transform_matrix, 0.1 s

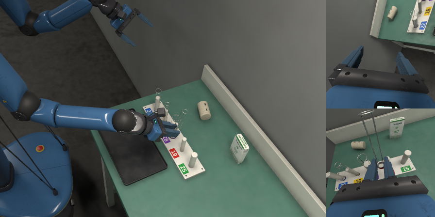R 672 -377 980, 84 4 -54, 6 -100 2, 21. L 638 15 1125, 71 -25 -66, -71 -21 -68, 94. Camera 367 -1010 1924, 24 60 -76, 96 -28 8
right matrix: 0.534 0.059 0.844 0.672 0.047 -0.998 0.040 -0.377 0.844 0.018 -0.535 0.980; gripper: 0.021
left matrix: -0.031 -0.706 0.707 0.638 -0.944 -0.213 -0.253 0.015 0.329 -0.675 -0.660 1.125; gripper: 0.094

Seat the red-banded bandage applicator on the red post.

right matrix: 0.369 0.021 0.929 0.697 0.013 -1.000 0.018 -0.393 0.929 0.005 -0.369 0.975; gripper: 0.016
left matrix: -0.030 -0.706 0.707 0.638 -0.944 -0.213 -0.253 0.015 0.329 -0.675 -0.660 1.125
